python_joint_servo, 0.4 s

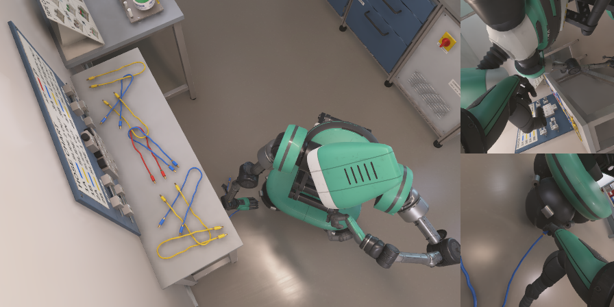R joints 50 28 -109 20 -25 50 1, 267 -351 129, 11 -1 -99, -65 76 -8, 96, tips 15 -36 106, 23 130 107, 3 129 108, -12 131 104, -30 124 84. L joints 78 62 -28 137 -37 58 60, 385 17 910, 35 -89 -30, 93 37 0, 14, tips 18 -26 106, 17 -68 108, 6 -43 74, -10 -40 66, -21 -39 60. Torso joints 22. Base. Camera 713 -179 2209, -32 -17 -93, -40 92 -2
right.servo_j([0.872, 0.497, -1.895, 0.343, -0.444, 0.869, 0.014])
right.gripper.move(0.096)
right.move_thumb(0.015, -0.036, 0.106)
right.move_index(0.023, 0.130, 0.107)
right.move_middle(0.003, 0.129, 0.108)
right.move_ring(-0.012, 0.131, 0.104)
right.move_little(-0.030, 0.124, 0.084)
left.servo_j([1.362, 1.074, -0.480, 2.388, -0.651, 1.019, 1.052])
left.gripper.move(0.014)
left.move_thumb(0.018, -0.026, 0.106)
left.move_index(0.017, -0.068, 0.108)
left.move_middle(0.006, -0.043, 0.074)
left.move_ring(-0.010, -0.040, 0.066)
left.move_little(-0.021, -0.039, 0.060)
torso.move(0.022)
base.move(0.000, 0.000, 0.000)

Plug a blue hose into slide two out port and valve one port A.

right.servo_j([0.892, 0.508, -1.890, 0.308, -0.442, 1.016, 0.009])
right.move_thumb(0.014, -0.037, 0.107)
right.move_index(0.000, 0.120, 0.108)
right.move_middle(0.022, 0.135, 0.103)
right.move_little(-0.031, 0.125, 0.082)
left.move_little(-0.021, -0.039, 0.059)
